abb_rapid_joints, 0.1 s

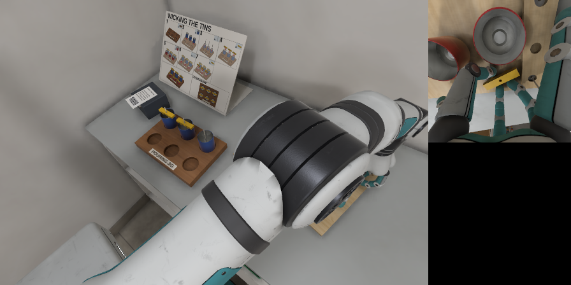R joints 10 65 59 0 56 59, 745 -124 24, 0 0 -100, 36 -93 0, 30, tips 0 -23 146, 113 -36 129, 14 18 147, -13 18 147, -113 -36 129. Torso joints 712. Base. Camera 269 -102 672, 36 49 -80, 69 -71 -12
MoveAbsJ [10.3,65.2,58.9,-0.1,55.7,58.8], vmax, fine, tool0;
g_MoveTo 29.6;
Set_thumb [0.0,-23.0,146.5];
Set_index [112.5,-36.4,129.4];
Set_middle [13.6,18.4,146.7];
Set_ring [-13.0,18.5,146.5];
Set_little [-112.9,-36.4,129.2];
Set_torso [711.7];
Set_base [0.0,0.0,0.0];

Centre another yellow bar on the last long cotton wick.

g_MoveTo 15.3;
Set_thumb [0.0,-14.3,146.5];
Set_index [112.5,-36.3,129.5];
Set_middle [8.5,11.3,146.7];
Set_ring [-7.9,11.4,146.5];
Set_little [-113.0,-36.3,129.4];
Set_base [-0.2,0.0,0.0];
